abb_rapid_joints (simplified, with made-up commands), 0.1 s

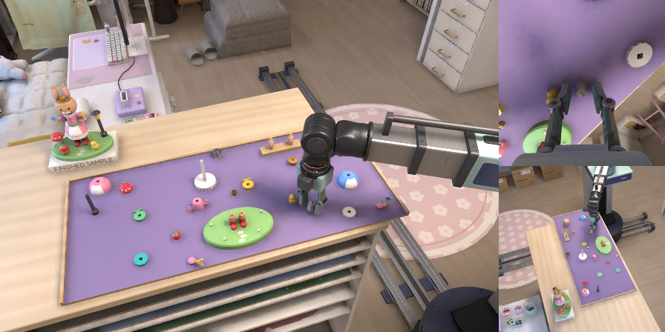R joints 29 92 69 69 0 -92 119, 571 -293 871, 0 0 -100, -52 85 0, 35. Torso joints 591. Base. Camera 874 295 1669, -17 -68 -71, -96 28 -4
MoveAbsJ [29.4,91.7,69.5,69.5,0.1,-91.9,119.0], v10, fine, tool0;
g_MoveTo 34.8;
Set_torso [590.7];
Set_base [0.0,0.0,0.0];

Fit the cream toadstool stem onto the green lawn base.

MoveAbsJ [29.4,91.5,69.4,69.4,0.1,-91.7,119.0], v30, fine, tool0;
